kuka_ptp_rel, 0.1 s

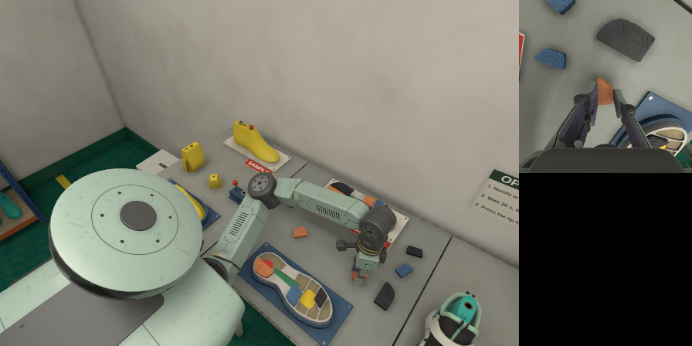R joints -19 106 70 105 69 104 152, 586 -268 45, 0 -1 -100, -89 -46 0, 25. Torso joints 477. Base. Camera 56 -383 916, 52 50 -69, 67 -74 -3

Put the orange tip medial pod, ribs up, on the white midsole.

PTP_REL {A1 -2.11, A2 2.37, A3 -2.98, A4 3.61, A5 -1.67, A6 -1.38, A7 -9.15}
GRIP(15.3)
